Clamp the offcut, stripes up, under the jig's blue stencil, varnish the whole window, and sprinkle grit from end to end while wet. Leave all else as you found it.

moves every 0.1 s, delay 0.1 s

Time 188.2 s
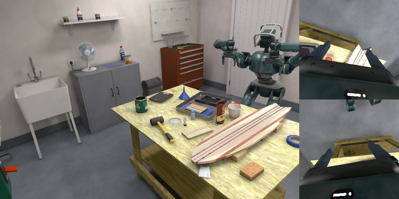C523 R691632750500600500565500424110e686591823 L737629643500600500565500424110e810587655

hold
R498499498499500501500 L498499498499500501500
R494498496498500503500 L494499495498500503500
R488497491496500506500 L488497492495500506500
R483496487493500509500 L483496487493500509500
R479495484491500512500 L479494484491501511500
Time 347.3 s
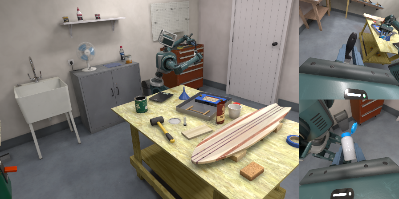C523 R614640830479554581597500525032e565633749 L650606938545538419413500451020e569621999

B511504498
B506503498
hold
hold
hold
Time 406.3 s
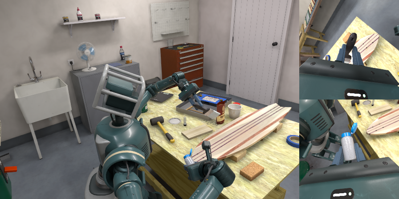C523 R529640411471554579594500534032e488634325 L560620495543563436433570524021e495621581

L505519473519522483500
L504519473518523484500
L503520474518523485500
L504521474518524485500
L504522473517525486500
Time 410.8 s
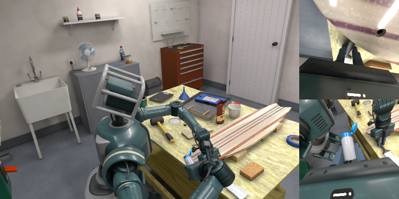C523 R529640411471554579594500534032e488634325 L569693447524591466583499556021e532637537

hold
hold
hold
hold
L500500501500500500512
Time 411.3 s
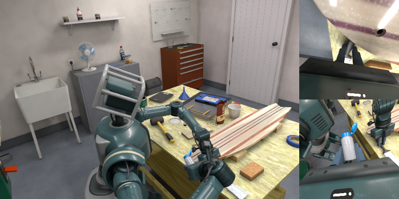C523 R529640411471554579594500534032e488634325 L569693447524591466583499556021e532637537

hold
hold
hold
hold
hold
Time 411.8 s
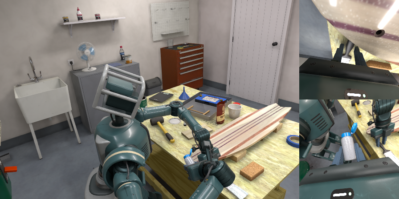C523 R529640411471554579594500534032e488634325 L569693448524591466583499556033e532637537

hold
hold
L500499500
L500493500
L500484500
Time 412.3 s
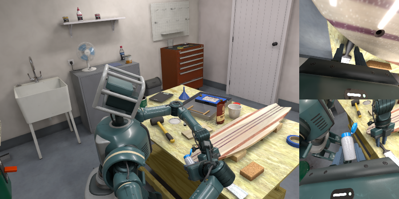C523 R529640411471554579594500534032e488634325 L569693448524591466583499556033e532637537

L499473501
L498463504500500501539
L498456508498495503500
L499454511495489506500
L501460515490480512500
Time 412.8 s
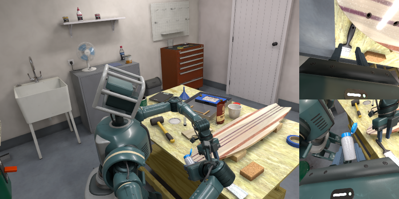C523 R529640411471554579594500534032e488634325 L568677449524591466581501559045e531629539

R501500501 L503468518485471517500
R505500506501501500500 L505473519484467520500
R511500513501502500500 L506475519484467522500
R521501523502503501500 L506475520484467523500
R529501533504505501500 L506475520485467524500e489495520
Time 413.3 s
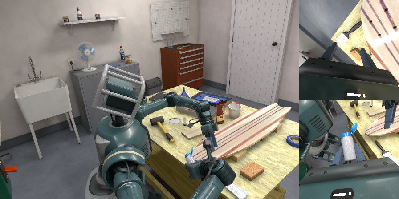C523 R532640414472553580594499533032e491634326 L570658459518586452535540585072e526627550

R534501539505506501500 L506474520486468525500e490495517
R537501541505507501500 L505473520486469527500e490497516
R538501542505507501500 L505475520487470528500
R538501542506508500500 L506474520487470528500
R538501543506508500500 L505473520488471530500
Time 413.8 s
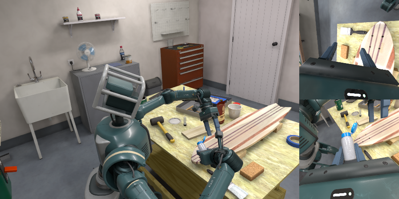C523 R549640435479545587597500523032e511637336 L572644470512577437459562567072e520625559

R538501543505507501500 L505473520488472531500
R537501541505507501500e531502529 L506473520488473532500
R534501537505507500500e525500526 L506475520489475532500
R526500528504505500500 L505476516490477532500
R518500518502503500500 L505481512491479530500
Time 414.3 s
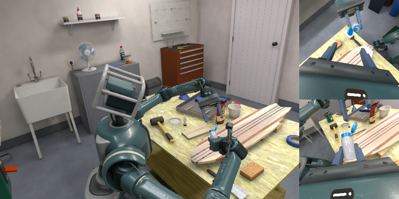C523 R570641460490535593599500510032e529639354 L575628483507563423404526513072e515622565

R510500509501502500500 L504493499493485521500
L502505487497492510500
L501513480499497504500
L501514479
L501513481e505501494
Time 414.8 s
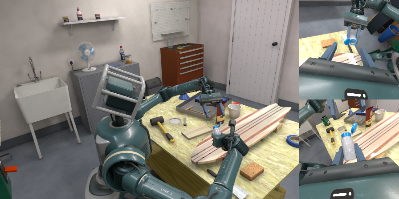C523 R573641463492534594600501508032e530639356 L577627480506558418400500492072e516623564

L501511484
L500507491
R500500500
L500500500
hold
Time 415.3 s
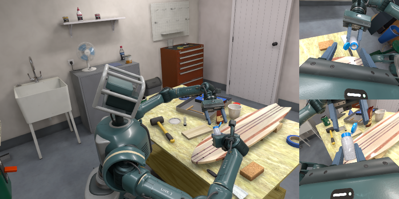C523 R573641463492534594600501508032e530639356 L577632473506557418400500493072e518624562

hold
hold
L498503496
L495505492
L490503495500499500500
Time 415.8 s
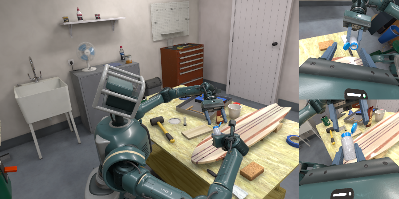C523 R573641463492534594600501508032e530639356 L577632472506557418400500493072e518624561

L486499501
L485496505
L483496505
L481497503
L481498502
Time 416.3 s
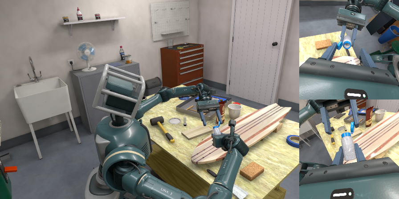C523 R573641463492534594600501508032e530639356 L569632472507557418400500491072e513624567

L481499500
L484500499
L490502497
L496504495
L499505494
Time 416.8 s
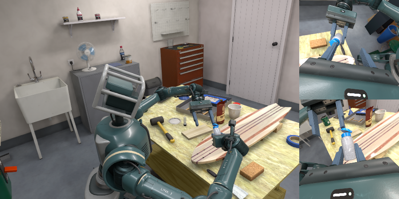C523 R573641463492534594600501508032e530639356 L561632472507557418400500492072e511624570

L500505493
L500505493
L500506492
L500507491
L499507490
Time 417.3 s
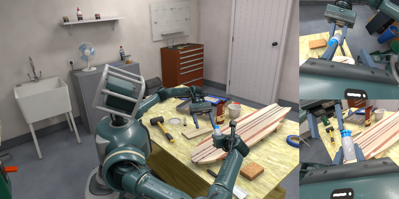C523 R574641462493535594600501507032e530639356 L561634469508557418400500491071e512624569

L499506492
hold
hold
L500501499500503501483
L503498505500503501480
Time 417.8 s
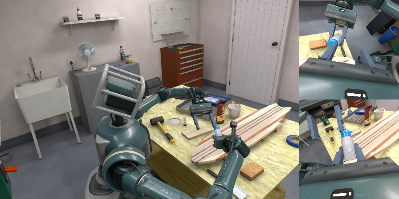C523 R574642462493535594600501507032e530639355 L561634468509557418401501490071e512624569

L507495509
L512494511
L517496507e504498495
L521501502e507496491
L520504497e509499489
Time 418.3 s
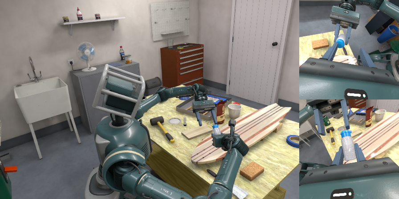C523 R573641464492534594600501508032e530639356 L566632472506557418400500492063e513624568

L515506493
L508509489
L503510486
L501510486
L500508488
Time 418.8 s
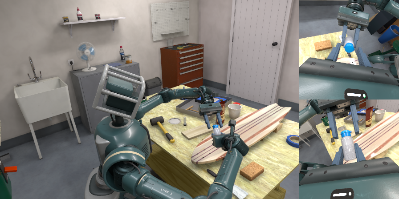C523 R573641463492534594600501508032e530639356 L573636468506557418400500492051e518625562

L500505493
hold
hold
hold
L500500500500500500476
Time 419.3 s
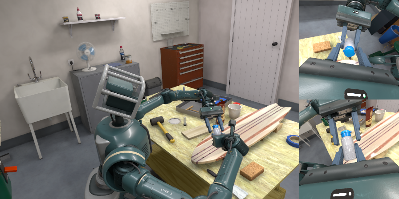C523 R573641463492534594600501508032e530639356 L573638465506557418400500492051e519626561

hold
hold
hold
hold
hold
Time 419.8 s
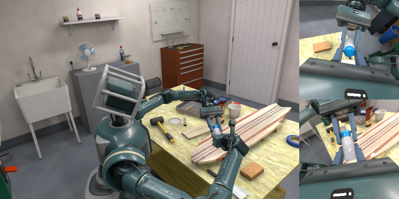C523 R573641463492534594600500508032e530639356 L573638465506557418400500492033e519626561

L500500500500500500492
hold
hold
L500500500500499500504
hold
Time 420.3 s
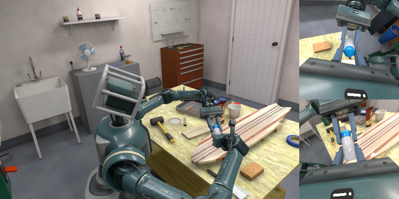C523 R573641463492534594600500508032e530639356 L573638465506557418400500493032e519626561

R500500500500501500500
hold
hold
R501500500500501500520
hold
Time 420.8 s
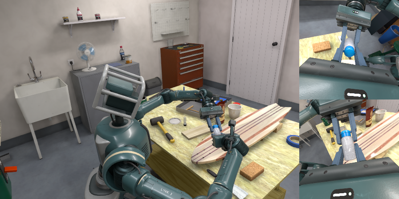C523 R573641463492534594600500508032e530639356 L573638465506557418400500493032e519626561

R500500500
hold
hold
hold
hold
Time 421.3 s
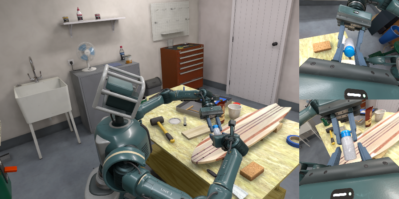C523 R573641463493534594600500507052e530639356 L573638465507557418400500492032e519626561

hold
R500497493
R501494484
R501491474
R502491468500499500520 L500500501
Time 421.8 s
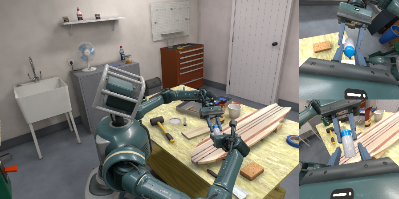C523 R573640460493534594600500507052e529639354 L573638465507557418400500492032e519626561

R503503465498495500500 L500501508502501500500
R505519466496491499500 L500503518504501500500
R507537471495487498500 L501506533506501499500
R507551475494483498500 L501509546509502499500
R507555478494482499500e514512519 L501510554511502499500
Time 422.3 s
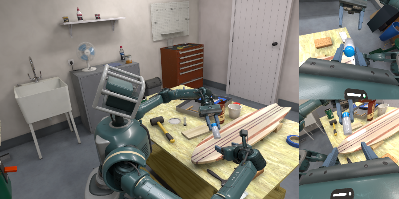C523 R576646442482539590598499520072e526642351 L573640473506562422400501493032e516626564

R507555478495482499500e516510523 L502511559513502498500
R506551479496483499500 L502511563514503498500
R506544481497485499500 L501511563513503499500
R504531486498489500500 L501511562513502499500e485496513
R502521491498493500500 L502511564514503498500e486494511
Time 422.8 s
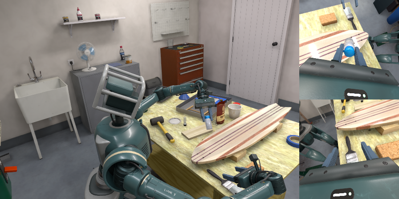C523 R581674431456546577587499550072e534649364 L572646505504578437400504498032e507625573

R501510496499496499500 L502510563513503498500e488496509
L501510562513502499500e489497508
L501510563514503499500
L502511563514503499500
L502511563513503500500
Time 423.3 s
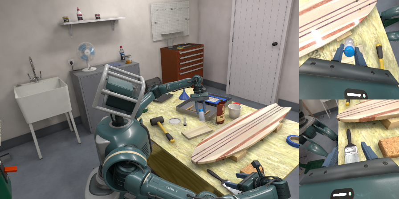C523 R581680428451547573583499556072e536650369 L571651541503591459400505505032e500623578

L502510562513503500500
L502509563513503499500
L502509563514503499500
L502510563514503499500
L503511561513503499500
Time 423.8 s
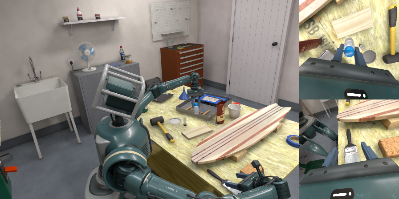C523 R581680428451547573583500556072e536650369 L570657576500598482401503511032e498622579

L503515549511503499500
L502520536508502500500
L502525522505501500500
L502528511503501499500
L501530504e496509505
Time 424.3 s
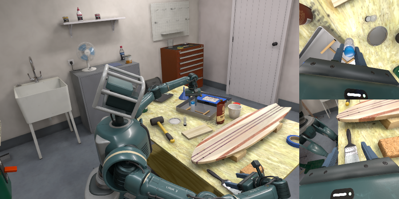C523 R581680428451547573583499556072e536650369 L570666600499600498401500516032e500624578

L501529500e497507503
L501525499
L500519500
L500511500
hold
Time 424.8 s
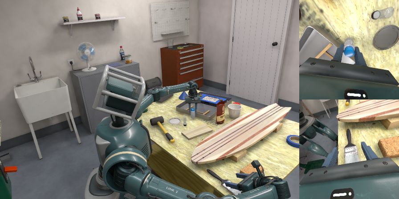C523 R581680428451547573583499556072e536650369 L570681601500600500401500517032e498629580

hold
hold
hold
hold
L500502500
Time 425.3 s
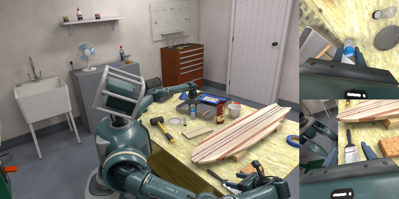C523 R581680428451547573583499556072e536650369 L570682601500600500401500517032e498629580

L500504500
L499505500
L499505500
L500505500
L500500500
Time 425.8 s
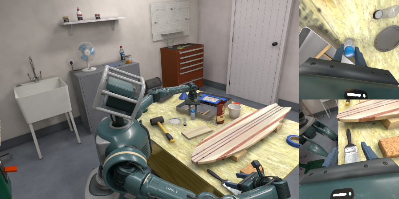C523 R581680428451547573583499556072e536650369 L570683601500600500401500517032e498630580

hold
hold
hold
hold
hold
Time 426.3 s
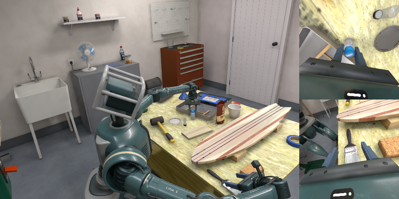C523 R581680428451547573583500556072e536650369 L570683601500600500401500517032e498630580

R500506500500500500494 L500500500500500500517
R500512500
R499516500500501500500
R499517499
R499516499500501500500
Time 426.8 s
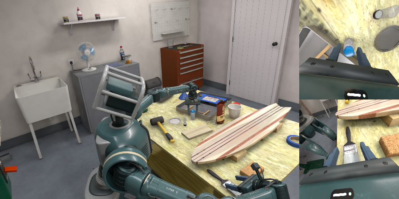C523 R581685428451547574583500555066e536653369 L570683601500600500401500517049e498630580

R500513500500501500477 L500499500
R500508500 L500494500
L500488500
L500481500
L501476500
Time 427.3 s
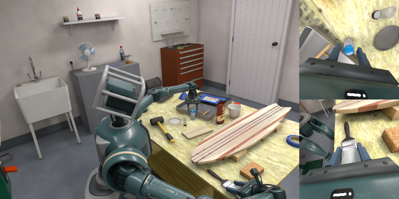C523 R581689428452547574584499554049e535655369 L570681601500600500401500517049e498629580

R500500500500500500493 L500474500
L500475500
L500480500
L500486499
L500492500
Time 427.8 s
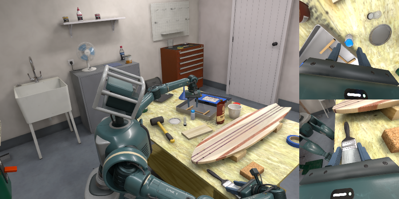C523 R581689428452547574584499554049e535655369 L570668601500600500401500516049e499624579

hold
L500500500
hold
L499500499
R498501503499503500500 L497498494500503500500
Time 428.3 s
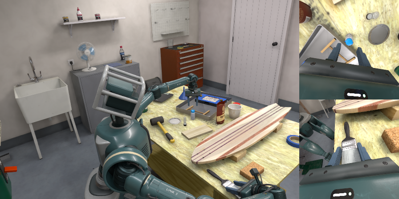C523 R581689428452547574584499555049e535655369 L570666600500600500401500517049e500623578

R495501508500506500500 L494494486501508498500
R491501512500510500500 L489488475501514496500
R488501515499513500500 L484484466500519496500
R487501516500514500500 L480481458501523495500
R487501516500514500500 L478479453501526494500
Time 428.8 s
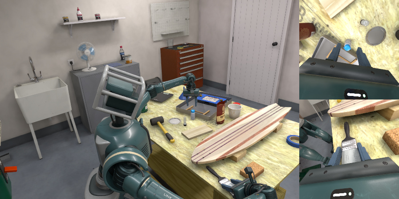C523 R578689433463547580591500542049e529656359 L566661590505600500407504536049e491623583

R487501517500515501500 L477478450501527494500
R487501517500515501500 L477478449502527494500
R488501516500514500500 L477478450503527493500e489494503
R489501517500514500500 L477478450503527493500
R491501518500513500500 L477478450504527494500
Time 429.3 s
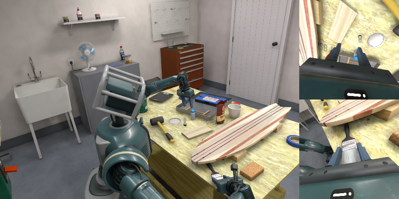C523 R570690442487547587599500515049e520657347 L555649562518598500437511577049e480623587

R494501518500512500500e496495495 L478479451505527494500
R496501518500512500500e500491497 L478478449506527493500
R497501518500512500500e502492499 L478478451506526494500
R497501518500512500500 L480480454506524494500
R496501518500511500500 L483483461505521495500
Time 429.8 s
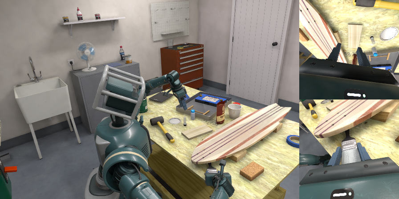C523 R567690452508548588600500491049e518654344 L543637534530595499484506598049e482617585

R495501517500509500500 L487487471504515496500
R494501514500507500500 L492492482502509498500
R492501511500505500500 L496497491501505499500
R490501510500504500500 L499499497500502500500
R490501508e504495503
